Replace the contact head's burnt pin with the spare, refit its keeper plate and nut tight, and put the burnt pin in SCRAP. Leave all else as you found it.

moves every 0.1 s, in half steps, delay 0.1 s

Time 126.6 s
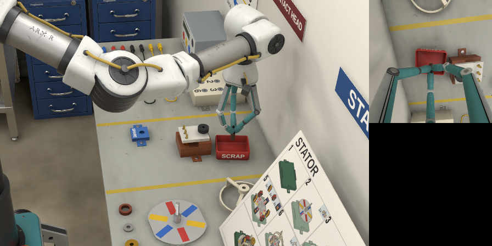C537 R538734556500600500409500542001t500495699i507504699m492505699e472661496

R496538501i493498497
R498542501
R496536501
R498524501
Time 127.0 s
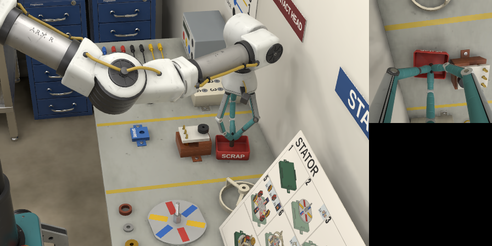C537 R538741556500600500409500542001t500495699i507504699m492505699e471663497

R498512501
hold
hold
hold
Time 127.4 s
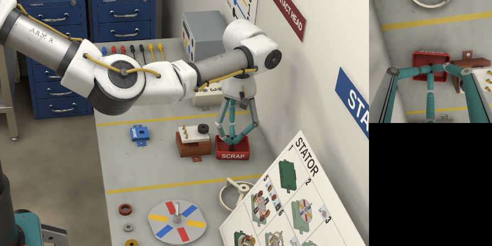C537 R538743556500600500409500542001t500495699i507504699m492505699e470664498

Rt500502500i495499499m506498498
Rt500501500i498500500m502499500
Rt500499500i501500500m499500500
Ri501500500m499501500
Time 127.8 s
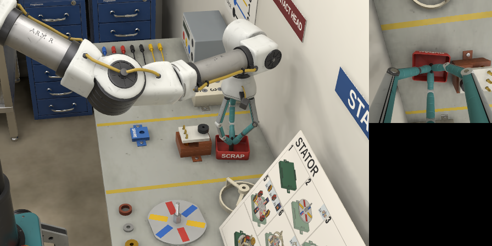C537 R538743556500600500409500542002t500495699i507504700m492505700e470664498

Rt500498500i502501500m498501500
Rt500497500m498501500
Rt500492500i505503500m495503500
Rt500489500i508505500m492504500
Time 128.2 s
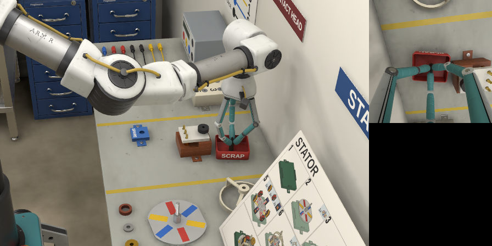C537 R538743556500600500409500542008t500492699i509505700m489506700e470664498

Rt500491500i506504500m495503500
hold
R498494501
R498480501
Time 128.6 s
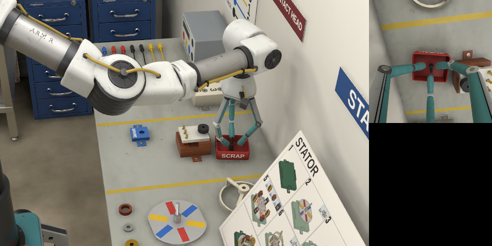C537 R538743556500600500409500542025t500481699i516510700m483510700e470664498

R496462501t500497500i503501500m498501500
R494430498t500491500i508504500m493504500
R488404497t500487500i512507500m489507500
R474382495t500484500i514508500m486508500
